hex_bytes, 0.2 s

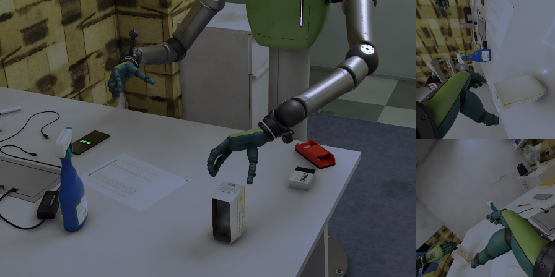R -246 707 1721, 59 19 -78, -77 -15 -62, 96, tips 15 -12 123, 21 106 124, 4 106 125, -13 107 122, -28 104 102. L 31 816 1352, -35 61 -71, 90 1 -43, 87, tips 15 4 124, 21 -98 125, 4 -97 125, -12 -98 122, -28 -98 105. Camera 984, -2 46 89, 100 4 0

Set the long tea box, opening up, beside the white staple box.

8008008018008008000008008008008008008008008008008008008008008008008308128547EC8017F018C800800800800800800800800800800800800800800800
